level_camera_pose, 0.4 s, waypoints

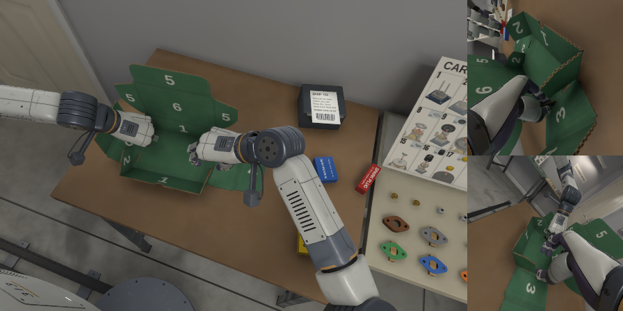R -49 608 322, -18 96 21, -94 -23 24, 36, tips 15 21 124, 23 71 125, 6 72 125, -10 40 66, -21 39 59. L -242 687 445, -8 85 52, -95 -22 23, 0, tips 15 -38 124, 20 -51 125, 6 -50 124, -10 -43 56, -22 -42 51. Camera 1513, 1 87 49, 100 -1 0
R488652330482596521406477524036t500500500i500500500m500500500r500500500l500500500 L440672361492585552405478523000t500500500i500500500m500500500r500500500l500500500

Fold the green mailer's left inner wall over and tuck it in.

R490652329480595523406474523036t500501501i500501500m500501500r500500501l500500501 L439674362491586551405477523000t500472487i500513494m500506498l501500500
